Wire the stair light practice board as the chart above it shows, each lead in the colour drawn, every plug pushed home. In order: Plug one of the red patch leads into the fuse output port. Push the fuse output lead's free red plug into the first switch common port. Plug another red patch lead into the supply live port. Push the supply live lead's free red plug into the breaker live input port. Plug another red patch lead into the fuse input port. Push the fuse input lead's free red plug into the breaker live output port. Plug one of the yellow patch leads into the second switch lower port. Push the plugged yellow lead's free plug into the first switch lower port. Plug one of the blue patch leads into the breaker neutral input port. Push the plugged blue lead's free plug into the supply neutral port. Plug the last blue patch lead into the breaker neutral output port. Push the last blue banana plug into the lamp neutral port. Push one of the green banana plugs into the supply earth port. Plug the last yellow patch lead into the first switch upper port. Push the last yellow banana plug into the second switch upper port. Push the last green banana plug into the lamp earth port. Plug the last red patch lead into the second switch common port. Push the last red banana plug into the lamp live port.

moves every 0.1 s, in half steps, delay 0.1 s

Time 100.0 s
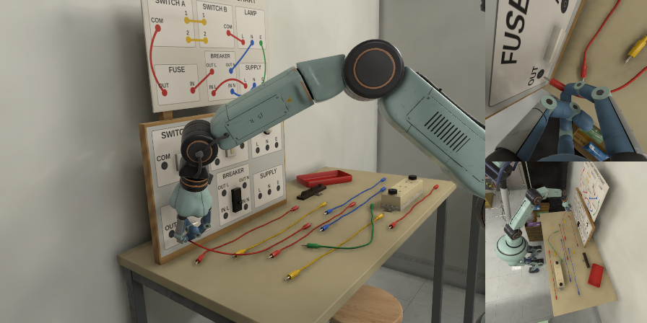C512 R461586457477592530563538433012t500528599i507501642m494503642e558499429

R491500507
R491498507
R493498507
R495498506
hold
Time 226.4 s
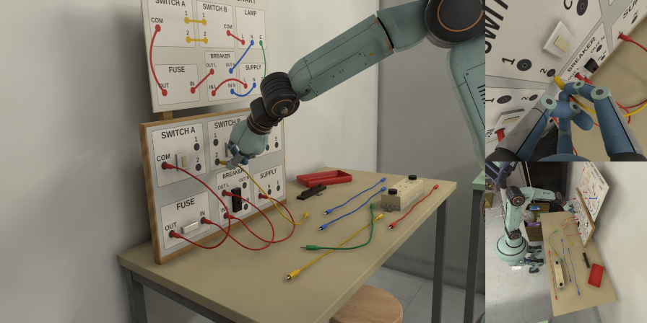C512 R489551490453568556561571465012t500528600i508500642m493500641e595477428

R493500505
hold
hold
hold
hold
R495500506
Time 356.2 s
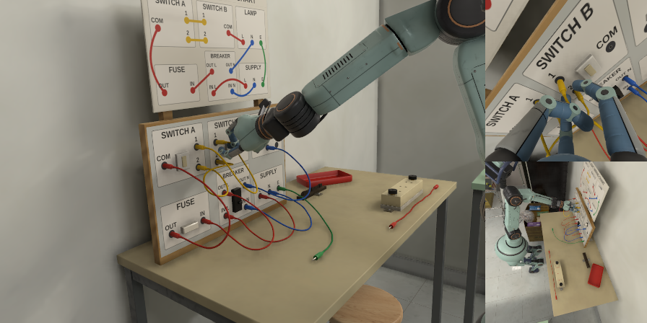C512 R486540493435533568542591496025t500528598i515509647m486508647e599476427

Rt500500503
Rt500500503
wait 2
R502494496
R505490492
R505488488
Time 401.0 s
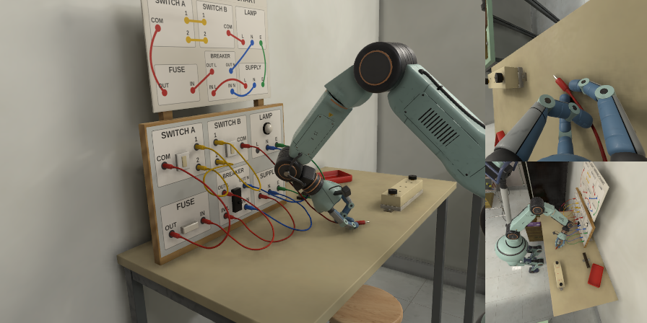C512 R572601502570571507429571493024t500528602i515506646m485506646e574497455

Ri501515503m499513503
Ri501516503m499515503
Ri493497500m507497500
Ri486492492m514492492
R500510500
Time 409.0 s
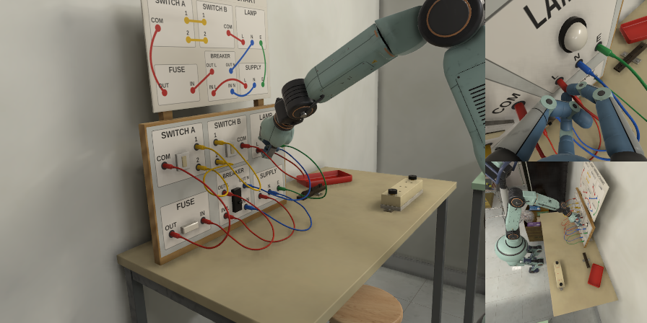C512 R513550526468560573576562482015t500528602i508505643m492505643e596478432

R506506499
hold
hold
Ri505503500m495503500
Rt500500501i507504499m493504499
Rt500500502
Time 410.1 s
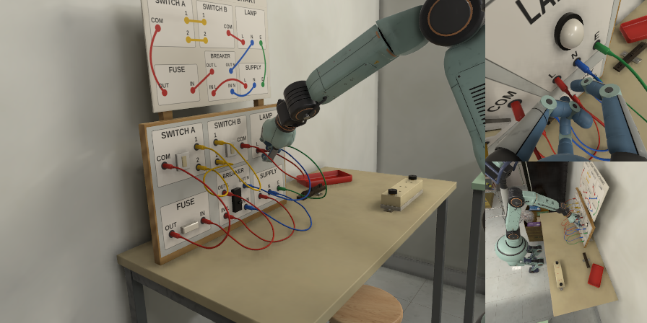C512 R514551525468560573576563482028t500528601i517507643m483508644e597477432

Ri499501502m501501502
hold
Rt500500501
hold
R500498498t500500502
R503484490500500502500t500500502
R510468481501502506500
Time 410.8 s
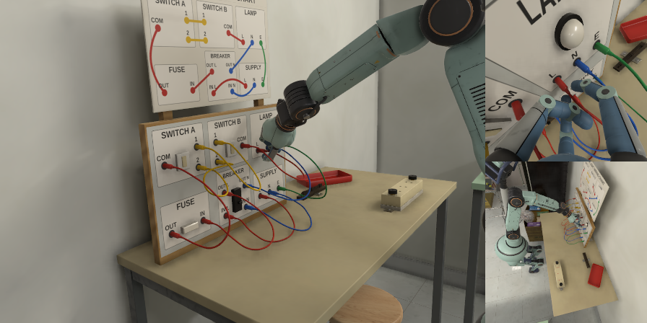C512 R514551525468560573576563482026t500528601i515509646m485509646e597477432

R526456466497508512500
R541450454492516517500
R560454442488524521500
R571464435482530520500
R579470432478534522500
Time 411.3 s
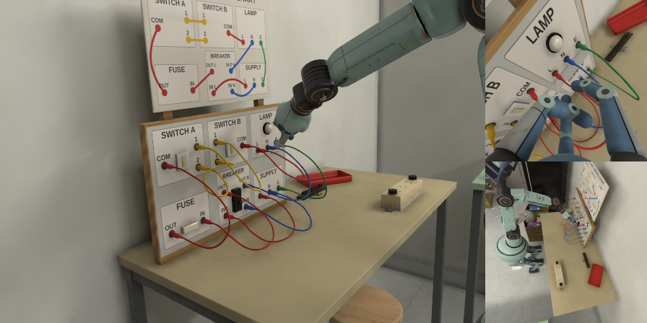C512 R525539513469560574562571468026t500528602i515509646m485509646e610473422

R581474434475534524500
R583476432475534524500
R583476432478532522500
R574480441482526518500
R561484452486518515500
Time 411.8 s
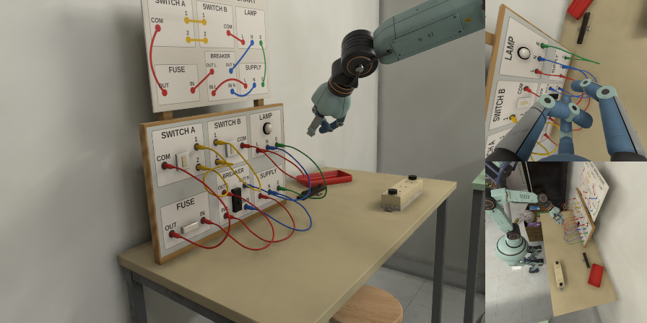C512 R548532495477569569533572439026t500528602i515509646m485509646e632472408

R546488465491510509500
R531492475495506506500
R513498489
hold
hold
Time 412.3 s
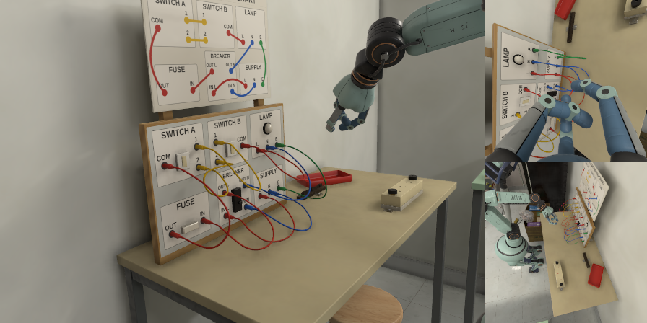C512 R557530488477571567523571433026t500528602i515509646m485509646e644475400

hold
hold
hold
hold
hold
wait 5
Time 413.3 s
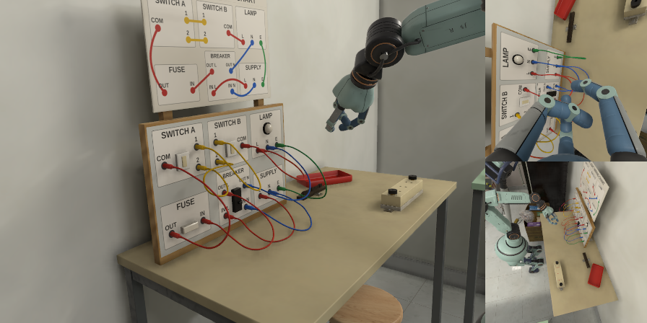C512 R557530488477571567523571433026t500528602i515509646m485509646e644475400

hold
hold
hold
hold
hold
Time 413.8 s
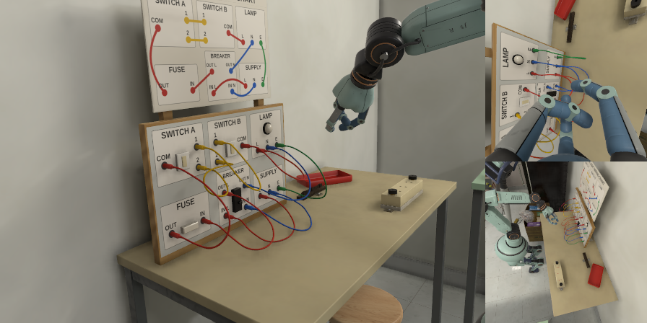C512 R557530488477571567523571433026t500528602i515509646m485509646e644475400

done
